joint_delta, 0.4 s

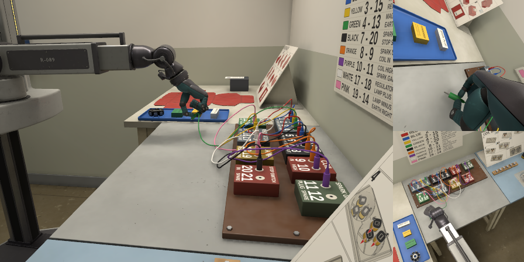R joints -9 90 78 5 -58 -30, 689 118 49, 2 -22 -98, 83 55 -11, 0, tips 19 37 103, 19 58 103, 7 33 70, -8 29 64, -17 31 57. Torso joints 609. Base. Camera 896 -839 314, -20 93 -30, 98 20 -2

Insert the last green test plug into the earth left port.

R435501545248541648500t500508495i502491495m500500500r499500499l501500501 B500500500
